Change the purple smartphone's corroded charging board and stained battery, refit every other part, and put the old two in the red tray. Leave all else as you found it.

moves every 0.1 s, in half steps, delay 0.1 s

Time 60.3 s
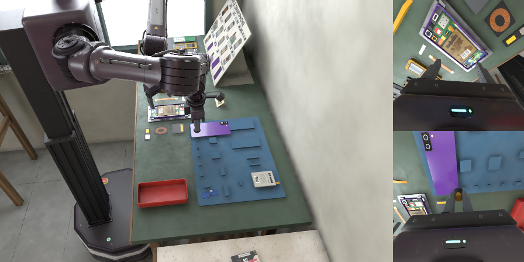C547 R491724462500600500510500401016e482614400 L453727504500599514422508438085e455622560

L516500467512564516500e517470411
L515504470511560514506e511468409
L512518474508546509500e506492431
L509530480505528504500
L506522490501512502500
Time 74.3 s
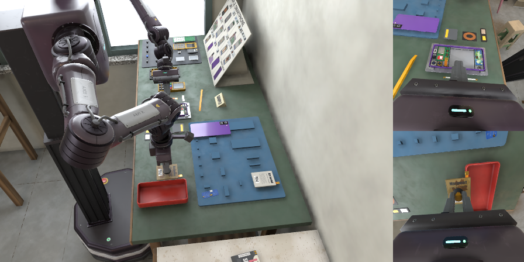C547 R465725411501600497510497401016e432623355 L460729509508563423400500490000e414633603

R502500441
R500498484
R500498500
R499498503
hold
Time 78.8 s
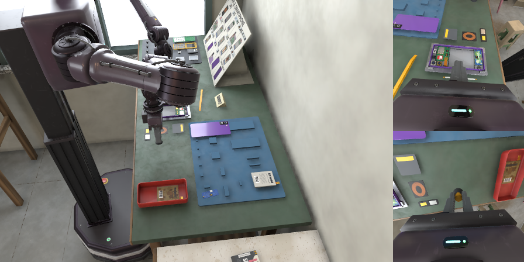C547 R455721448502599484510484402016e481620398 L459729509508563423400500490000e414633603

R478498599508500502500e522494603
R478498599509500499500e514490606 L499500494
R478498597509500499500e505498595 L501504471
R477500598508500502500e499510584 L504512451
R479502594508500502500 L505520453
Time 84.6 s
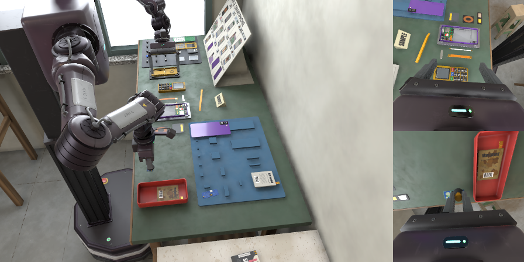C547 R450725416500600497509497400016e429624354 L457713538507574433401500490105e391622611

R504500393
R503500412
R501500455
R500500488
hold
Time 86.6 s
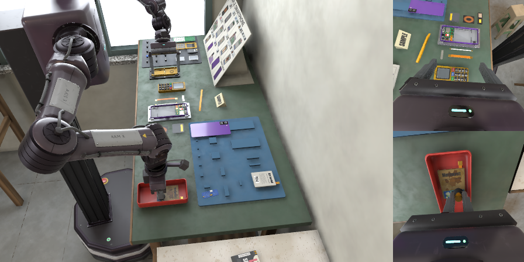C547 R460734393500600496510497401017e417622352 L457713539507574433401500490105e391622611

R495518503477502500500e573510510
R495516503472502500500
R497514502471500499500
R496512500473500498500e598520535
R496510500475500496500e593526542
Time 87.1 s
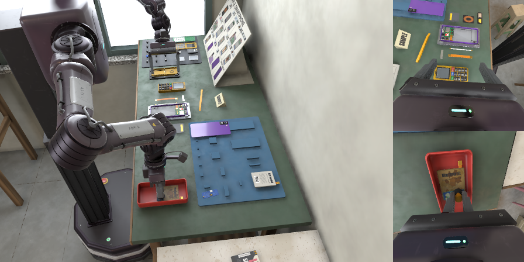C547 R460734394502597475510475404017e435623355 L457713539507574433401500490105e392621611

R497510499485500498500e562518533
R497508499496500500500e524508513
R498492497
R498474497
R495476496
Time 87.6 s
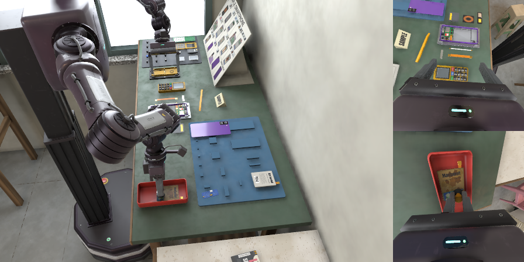C547 R460733395504593463509463408016e447627361 L457714539507574433401500490105e391622611

hold
R498496501
hold
R500494500499502498500
R507472500502514496500
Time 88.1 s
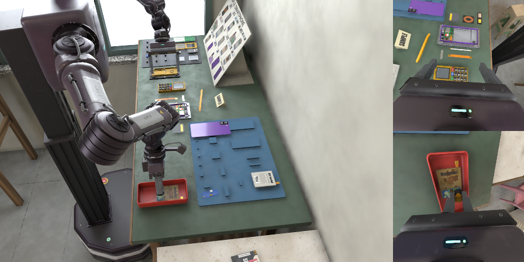C547 R460730395504593463509463408016e445626360 L457713539507574433401500490105e391622611

R516452500507524496500
R519460500507532496500
R520480502507534496500
R525492504507534496500
R528496504509534495500
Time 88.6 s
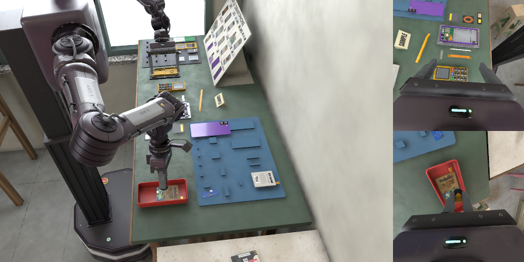C547 R464722395499595468486468406016e440624357 L456713539507574433401500490105e391622611

R531498505508534493500
R533498504508536493500
R534498506509536495500
R533498504509534495500
R534500506508534493500
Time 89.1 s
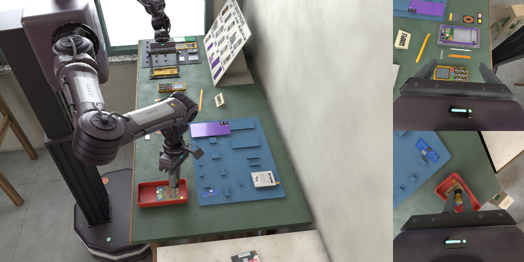C547 R474721396494597476454476415016e441623358 L457713539507574433401500490105e391622611

R534500506508534493500
R534498506509534495500
R535498505509534495500
R535498505509534495500
R534498506509534495500
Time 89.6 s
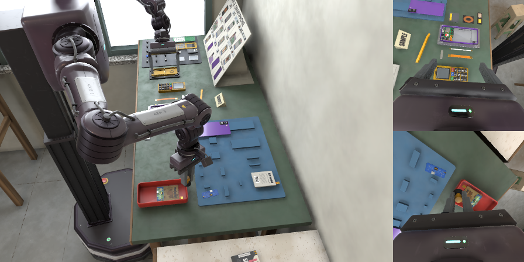C547 R484721398493599486427485433016e443623359 L457713539507574433401500490105e391622611

R533500504508534493500
R530502503508534493500
R526502505509534495500
R526506505507532496500
R525522504504524495500
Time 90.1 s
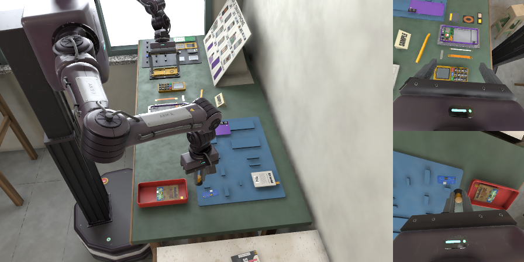C547 R493722399495600496408494461016e444623359 L457713539507574433401500490105e391622611

R520536502502514496500e526502512
R510526501
hold
hold
hold
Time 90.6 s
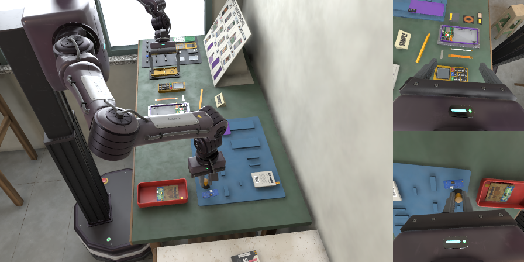C547 R498728399497600499404496472016e448623361 L457713539507574433401500490105e391622611

hold
hold
R500500500
R500498500
hold
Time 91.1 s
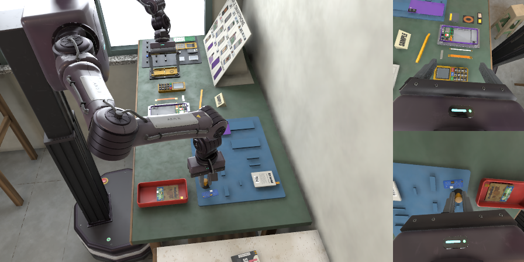C547 R498728399497600499404497472016e448623361 L457713539507574433401500490105e391622611

hold
hold
R503512486500502500500
R508524474500504500500
R506528478
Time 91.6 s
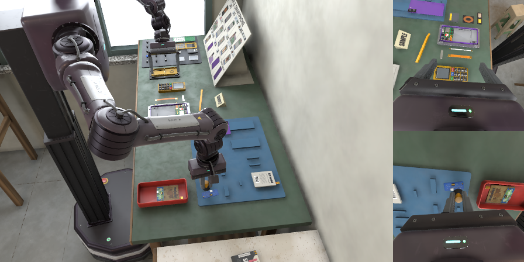C547 R499730397497600499404496473016e448624361 L457713539507574433401500490105e391622611

R502528487
R500522496
R497514499
R496506500
hold
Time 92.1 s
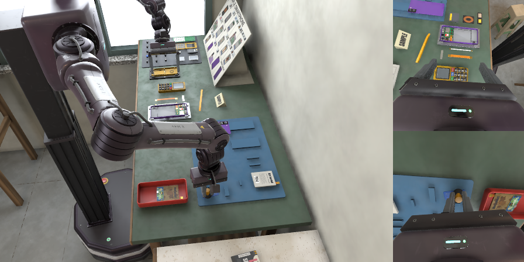C547 R500735395497600499404497474016e450625362 L457713539507574433401500490105e391622611

hold
R494472506
R489446516501498502500
R478448537500488500500
R465466558500474500500 L496498500
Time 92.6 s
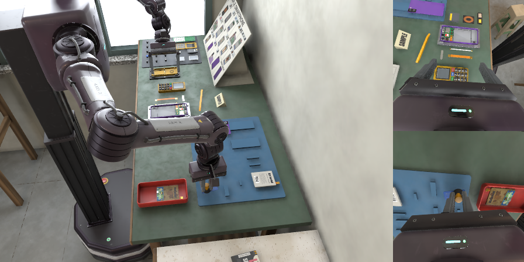C547 R498728397497600499404497472016e448624361 L457713538507574433401500490105e391622611

R456482575500466500500
R454494583500466500500
R452500584500466500500e540500525
R452500584500466500500
R452498584500466500500
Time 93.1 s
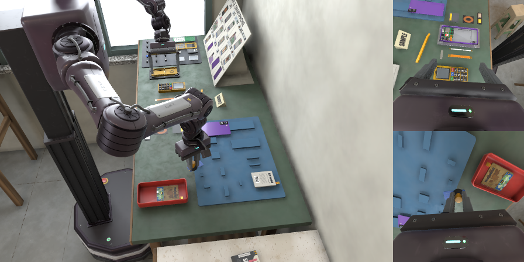C547 R487725419498600498418497443016e452624364 L457713539507574433401500490105e391622611

R451500585501464502500
R451498585501466502500
R450498584500466500500e561508559
R452500584502466499500e562506573
R452500584500466500500
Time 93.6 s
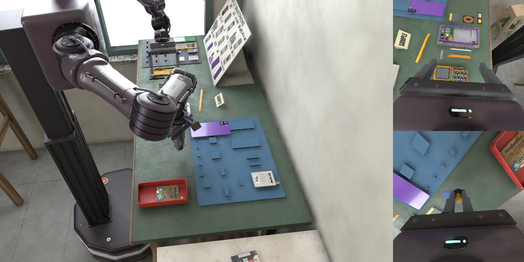C547 R474725443498600497441496419016e467626376 L457713539507574433401500490105e391622611

R452498584500464500500
R451498585501464502500e552506599
R451498585501466502500e549490610
R453498581502466499500
R451500583502466499500e526496615
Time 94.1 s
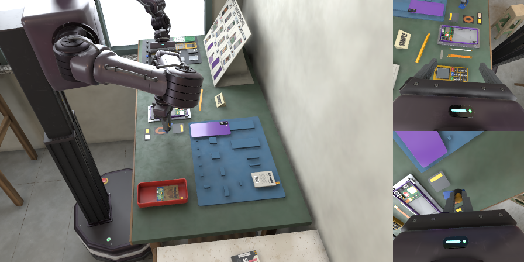C547 R461725467499600497472496404016e483627403 L457713539507574433401500490105e391622611

R451500583500466500500e516488628
R455498580500466500500e504496616
R456502578500466500500e497506600
R462514562502474499500
R473524544502482499500
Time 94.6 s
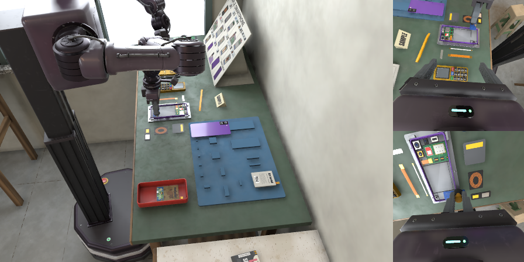C547 R448726490500600496504496400016e487627436 L456713539507574433401500490105e391622611

R485516521
R495504503501498502500
hold
hold
hold
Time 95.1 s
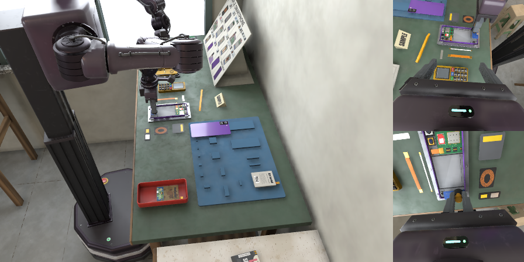C547 R446729495500600497510497401016e485630443 L457713539507574433401500490105e391622611

hold
R499506498
R500514500499500498500
R499518498
R499518498
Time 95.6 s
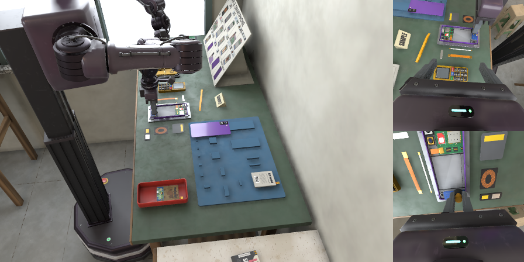C547 R446731495501600496510496401016e485631444 L456713539507574433401500490105e391622611

R499516498
R498514497500500500500
R499510498490500499500
R499508498478500499500e481492562
R499508498473500498500e474480581
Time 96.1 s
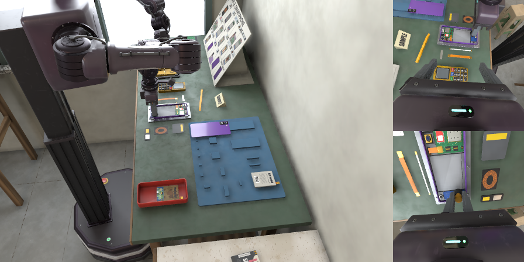C547 R446734495501600491510491401017e484633447 L456713538507574433401500490105e391622611

R499508498472500496500e470480578
R500506500475500496500e464484577
R499506498477500497500
R499506498485500498500
R500504496
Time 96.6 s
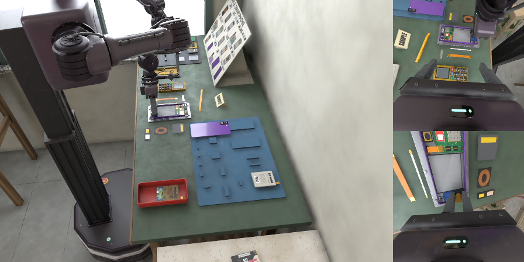C547 R446733496503594467510467406017e476627466 L456713539507574433401500490105e391622611

R500486496e499478503
R500468496e499454505
R498472497
hold
hold
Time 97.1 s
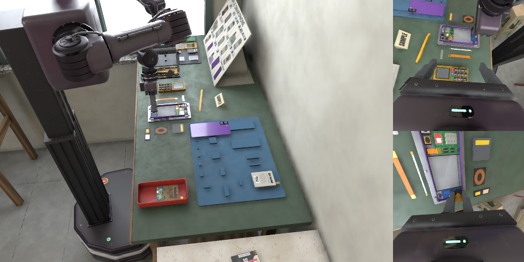C547 R446729496504594466509466406017e475622468 L457713539507574433401500490105e391622611

hold
hold
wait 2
R500500496
hold
hold
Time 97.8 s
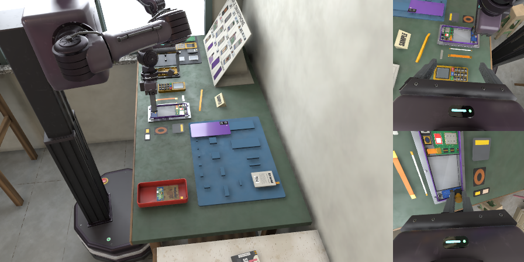C547 R446729495504594466509466406017e475622468 L456713539507574433401500490105e391622611

R498498497
hold
R507490491507500500500
R520476479520500502500
R540474462523500503500
R560484444514500501500
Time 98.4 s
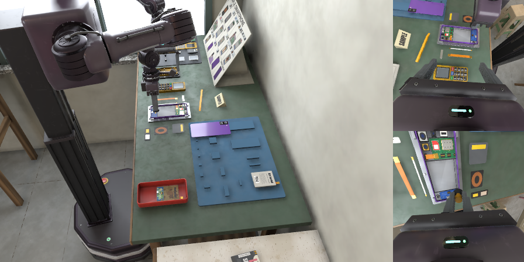C547 R449726492503597475510475404017e479619461 L456713539507574433401500490105e391622611

R571494435507500500500 L499508487514500501500
R575498434505500501500 L498524473540500504500
R577498433e513474413 L497534460555500507500
R578500432504500500500 L498536457560500506500
R575500434507500500500e502500406 L497534460560502506500
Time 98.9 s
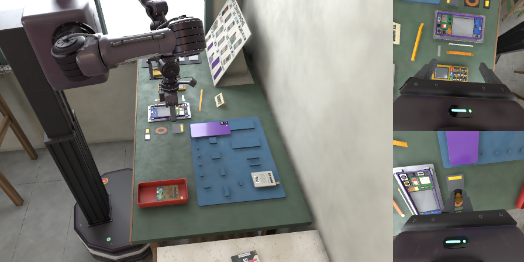C547 R470724475502598482510482402017e486611435 L456719533504591459401500490105e403621608

R572500436e499516396 L495530461557502506500
R569500436504500500500e491520403 L496526463554500505500
R570498437504500500500e486514418 L495526468555500507500
R572498436504500500500e481514421 L496526470551500504500
R575498434504500500500e478514432 L496532474537500504500e571524374
